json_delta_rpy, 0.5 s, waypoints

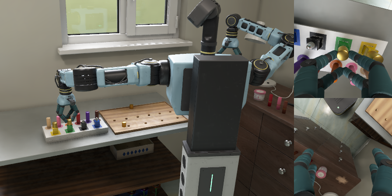R 422 -239 1121, 0 0 -100, 57 82 0, 112, tips 19 -66 131, 19 66 131, -19 66 131, -19 -66 131. L 263 618 872, 0 0 -100, -48 88 0, 16, tips 19 16 130, 19 -16 131, -19 -5 127, -19 5 127. Base. Camera -1201 407 1552, 92 -12 -36, -11 -99 3

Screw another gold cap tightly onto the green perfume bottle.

{"right": {"position": {"x": -0.2, "y": 0.0, "z": 0.0}, "ring": {"ring_x": 0.0, "ring_y": 0.1, "ring_z": 0.0}}, "left": {"position": {"x": -4.0, "y": -22.4, "z": -1.0}, "rotation": {"roll": -0.1, "pitch": -0.1, "yaw": -76.7}, "grip": 0.01, "thumb": {"thumb_x": -0.1, "thumb_y": -24.3, "thumb_z": -12.6}, "index": {"index_x": 0.0, "index_y": 37.9, "index_z": -24.0}, "middle": {"middle_x": 0.0, "middle_y": 25.8, "middle_z": -17.9}, "ring": {"ring_x": 0.0, "ring_y": -25.8, "ring_z": -17.9}}, "base": {"forward": -0.7, "left": -0.6, "turn_left": 0.0}}
